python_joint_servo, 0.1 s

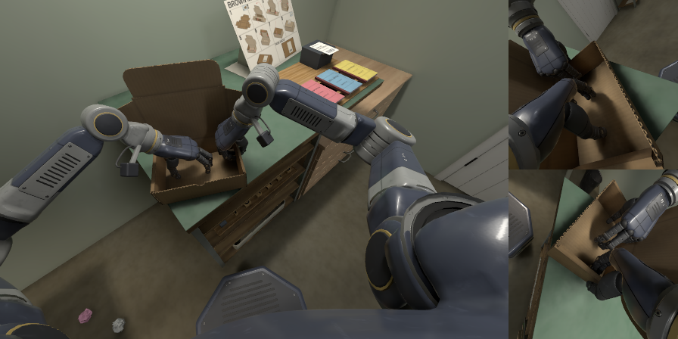R joints 31 75 -72 94 79 -83 -35, 481 -63 853, 19 -24 -95, 2 97 -24, 8, tips 15 38 123, 24 61 124, 6 60 123, -10 43 56, -22 41 51. L joints 44 74 -78 96 96 -73 -38, 454 78 843, 2 0 -100, -8 100 0, 71, tips 14 -4 125, 24 -88 126, 6 -90 126, -10 -41 65, -21 -39 59. Torso joints 446. Base. Head -14 54. Camera 105 -18 1297, 56 -14 -82, -25 -97 0
right.servo_j([0.536, 1.311, -1.256, 1.633, 1.386, -1.456, -0.616])
right.gripper.move(0.008)
right.move_thumb(0.015, 0.038, 0.123)
right.move_index(0.024, 0.061, 0.124)
right.move_middle(0.006, 0.060, 0.123)
right.move_ring(-0.010, 0.043, 0.056)
right.move_little(-0.022, 0.041, 0.051)
left.servo_j([0.765, 1.287, -1.361, 1.670, 1.677, -1.267, -0.667])
left.gripper.move(0.071)
left.move_thumb(0.014, -0.004, 0.125)
left.move_index(0.024, -0.088, 0.126)
left.move_middle(0.006, -0.090, 0.126)
left.move_ring(-0.010, -0.041, 0.065)
left.move_little(-0.021, -0.039, 0.059)
torso.move(0.446)
base.move(0.000, 0.000, 0.000)
head.move(-0.251, 0.950)

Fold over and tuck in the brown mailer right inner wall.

right.servo_j([0.537, 1.306, -1.261, 1.635, 1.382, -1.452, -0.617])
right.gripper.move(0.000)
right.move_thumb(0.018, 0.063, 0.112)
right.move_index(0.022, 0.052, 0.121)
right.move_middle(0.006, 0.050, 0.118)
right.move_little(-0.021, 0.041, 0.051)
left.servo_j([0.801, 1.276, -1.412, 1.869, 1.530, -1.151, -0.564])
left.gripper.move(0.096)
left.move_thumb(0.015, 0.012, 0.124)
left.move_index(0.023, -0.106, 0.125)
left.move_middle(0.006, -0.107, 0.126)
left.move_ring(-0.010, -0.041, 0.066)
left.move_little(-0.022, -0.039, 0.059)
torso.move(0.447)
base.move(0.000, 0.000, 0.001)
head.move(-0.248, 0.949)
